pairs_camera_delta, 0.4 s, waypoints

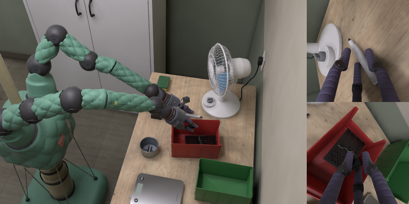R 184 115 1613, 73 41 55, 67 -25 -70, 21. L 192 62 1854, 82 49 29, -45 87 -19, 33. Camera 1468, -2 -66 -75

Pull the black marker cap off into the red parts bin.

R: position x=+29 y=+41 z=+40 rotation rx=+0.1 ry=-1.4 rz=+0.4 grip=-21 | L: position x=-26 y=-41 z=-38 grip=+21
